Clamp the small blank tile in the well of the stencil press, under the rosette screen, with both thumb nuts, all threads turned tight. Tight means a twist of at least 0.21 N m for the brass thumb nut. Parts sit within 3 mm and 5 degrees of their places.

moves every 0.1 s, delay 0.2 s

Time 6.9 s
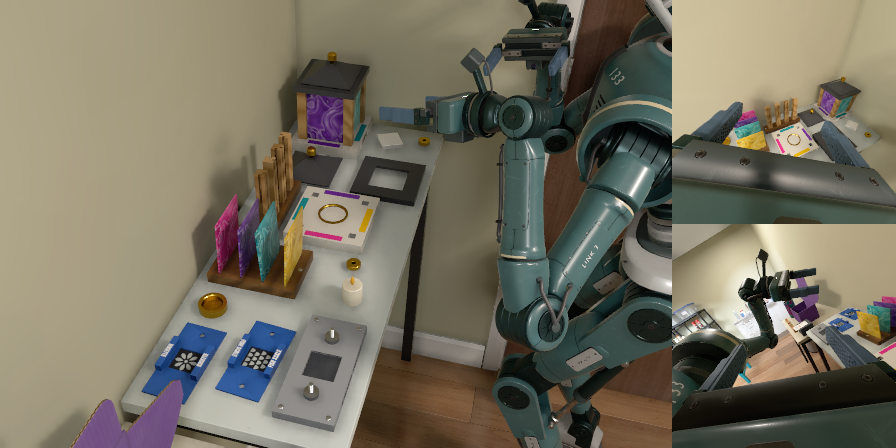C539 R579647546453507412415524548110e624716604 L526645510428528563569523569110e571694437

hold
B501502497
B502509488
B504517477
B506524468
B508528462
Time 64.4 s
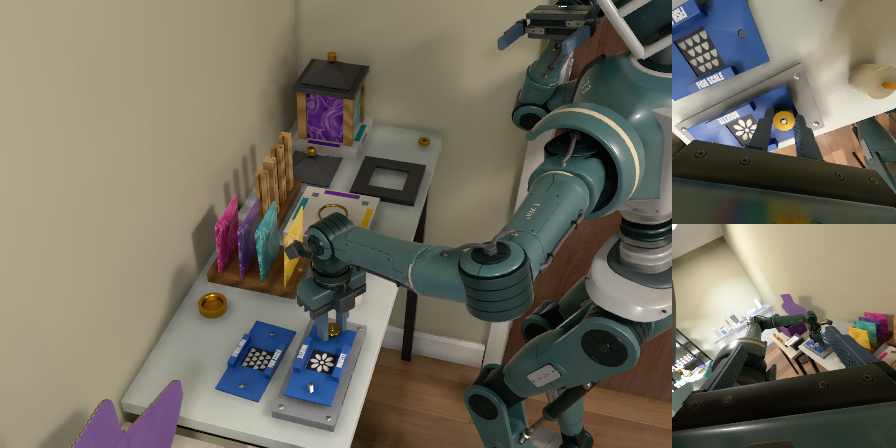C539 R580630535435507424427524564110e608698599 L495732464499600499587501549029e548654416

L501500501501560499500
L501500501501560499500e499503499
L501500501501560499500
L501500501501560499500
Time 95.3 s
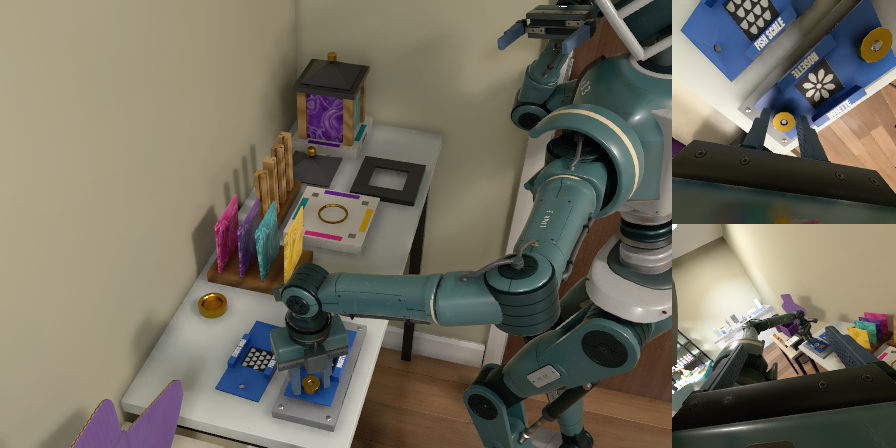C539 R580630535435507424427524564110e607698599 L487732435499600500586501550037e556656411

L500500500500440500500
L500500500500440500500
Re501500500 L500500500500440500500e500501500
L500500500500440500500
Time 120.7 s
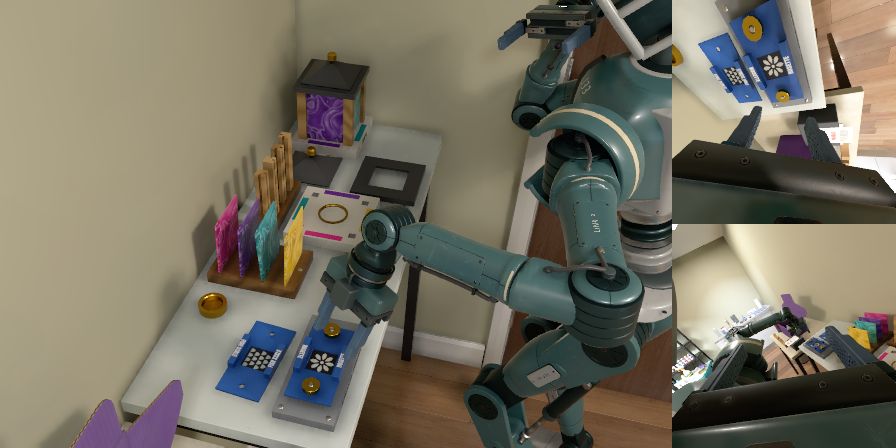C539 R580630535435507424427524564110e607698600 L497707439461590483564514425060e578652404

L503496502498500503500
L500499501
hold
hold
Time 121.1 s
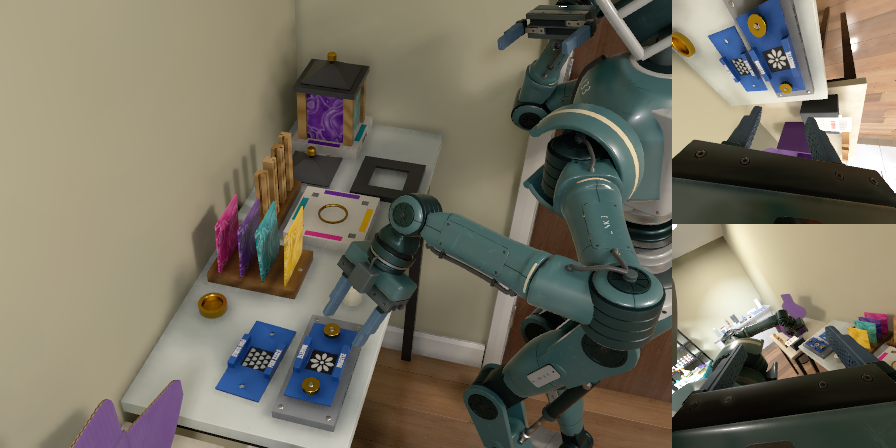C539 R580630535435507424427524564110e607698600 L500703440452585479563517424060e584653403

hold
hold
hold
hold
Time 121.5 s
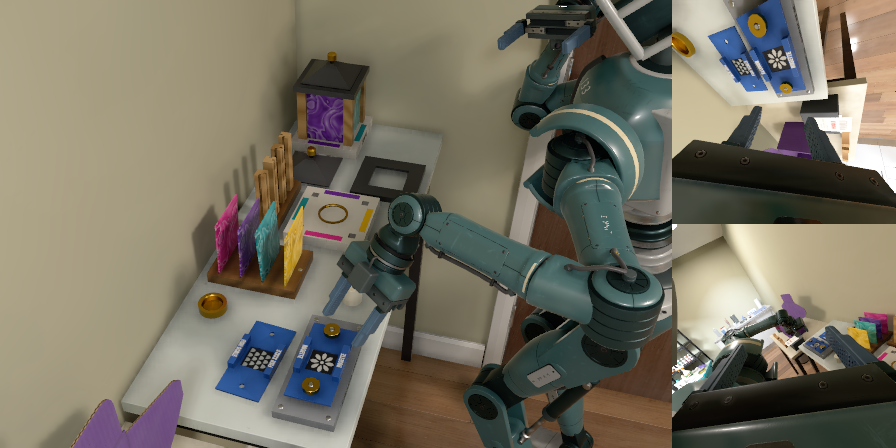C539 R580630535435507424427524564110e607698600 L499703440452585479563516424060e583653403

hold
hold
hold
hold
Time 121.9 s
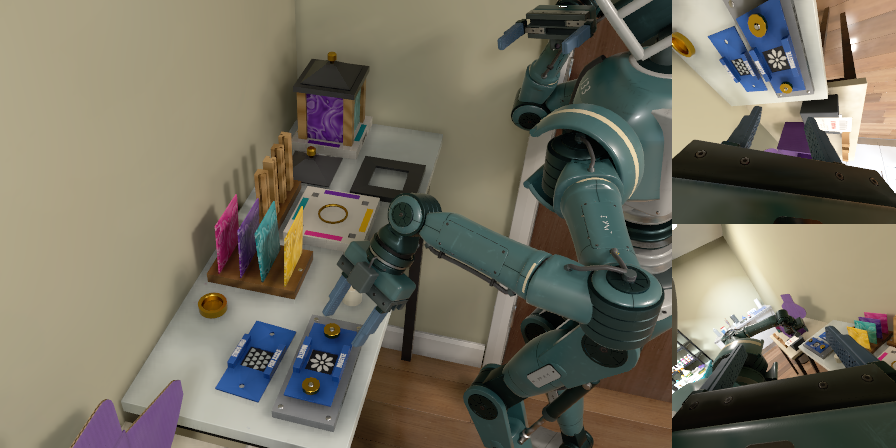C539 R580630535435507424427524564110e607698600 L499703440452585479563516424060e583653403

done
